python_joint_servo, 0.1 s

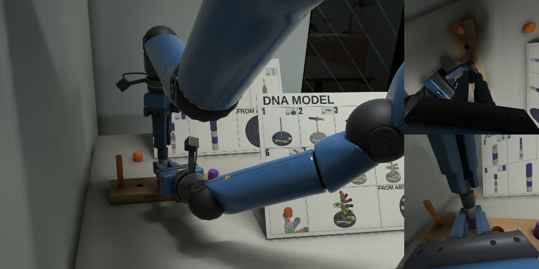R joints -40 25 39 -105 -47 -61, 646 58 71, 99 -9 -13, -9 -100 0, 20. L joints -16 42 58 0 -100 -123, 648 58 137, 0 0 -100, 66 -75 0, 17. Torso joints 705. Base. Camera -87 426 469, 78 -51 -36, -54 -84 2
right.servo_j([-0.702, 0.430, 0.682, -1.834, -0.815, -1.059])
right.gripper.move(0.020)
left.servo_j([-0.272, 0.733, 1.005, -0.002, -1.739, -2.149])
left.gripper.move(0.017)
torso.move(0.705)
base.move(0.000, 0.000, 0.000)

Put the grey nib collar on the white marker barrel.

right.servo_j([-0.701, 0.431, 0.683, -1.831, -0.811, -1.062])
right.gripper.move(0.011)
left.servo_j([-0.272, 0.733, 1.007, -0.002, -1.741, -2.262])
left.gripper.move(0.031)
